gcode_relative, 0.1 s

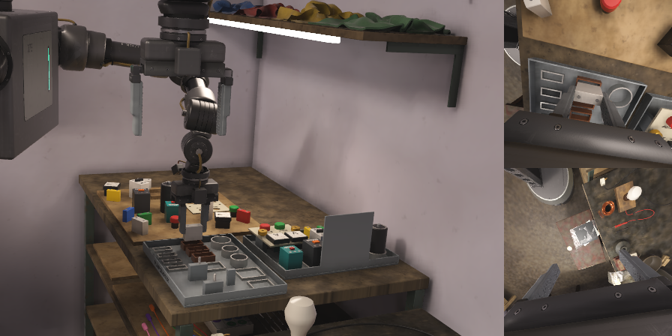R 461 -477 448, 0 0 -100, 97 26 0, 110. L 467 168 62, 0 0 -100, 93 37 0, 45. Camera 514 -1391 628, 6 97 -25, 100 -4 7

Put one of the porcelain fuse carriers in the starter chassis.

T2 G91 G1 X-0.5 Y0.2 Z-2.6 A0.0 B0.0 C0.0 S33.2
